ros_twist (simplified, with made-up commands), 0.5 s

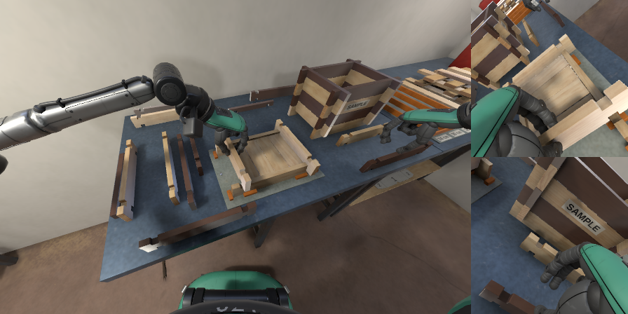R 477 -463 91, -1 1 -100, 94 33 -1, 27, tips 14 26 124, 24 69 125, 6 68 125, -10 40 66, -22 39 59. L 442 9 100, 0 -2 -100, -33 94 -2, 9, tips 15 -34 124, 23 -58 125, 6 -58 125, -9 -40 62, -20 -38 55. Base. Head 0 41. Camera 147 0 421, 65 0 -76, 0 -100 0

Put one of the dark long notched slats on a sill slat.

right_twist: {linear: {x: 0.013, y: -0.109, z: -0.031}, angular: {x: -0.01, y: -0.02, z: -0.01}}
right_gripper: {position: 0.028}
right_thumb: {thumb_x: 0.000, thumb_y: 0.000, thumb_z: 0.000}
right_index: {index_x: 0.000, index_y: 0.000, index_z: 0.000}
right_middle: {middle_x: 0.000, middle_y: 0.000, middle_z: 0.000}
right_ring: {ring_x: 0.000, ring_y: 0.000, ring_z: 0.000}
right_little: {little_x: 0.000, little_y: 0.000, little_z: 0.000}
left_twist: {linear: {x: 0.000, y: 0.000, z: -0.002}, angular: {x: 0.00, y: 0.00, z: 0.00}}
left_gripper: {position: 0.000}
left_thumb: {thumb_x: 0.000, thumb_y: 0.000, thumb_z: 0.000}
left_index: {index_x: 0.000, index_y: 0.000, index_z: 0.000}
left_middle: {middle_x: 0.000, middle_y: 0.000, middle_z: 0.000}
left_ring: {ring_x: 0.000, ring_y: 0.000, ring_z: 0.000}
left_little: {little_x: 0.000, little_y: 0.000, little_z: 0.000}
cmd_vel: {linear: {x: 0.000, y: 0.000}, angular: {z: 0.000}}
head: {pan: 0.00, tilt: 0.00}
